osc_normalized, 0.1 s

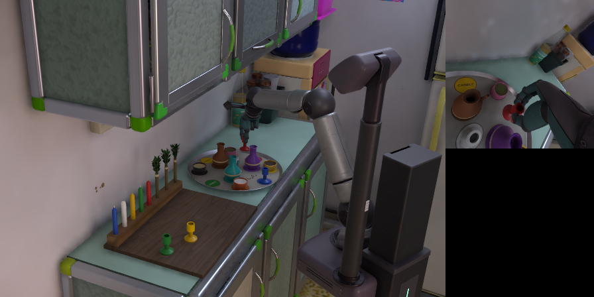R 691 -67 109, -1 0 -100, 86 -51 -1, 16, tips 15 31 124, 24 62 125, 6 62 125, -10 43 56, -22 41 51. Base. Camera -867 1236 976, 72 -55 -41, -60 -80 3

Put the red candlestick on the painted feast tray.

[-0.004, -0.071, -0.054, 0.001, -0.009, 0.005, 0.96, 0.000, 0.000, 0.000, 0.000, 0.000, 0.000, 0.000, 0.000, 0.000, 0.000, 0.000, 0.000, 0.000, 0.000, 0.000, 0.000, 0.000, 0.000]
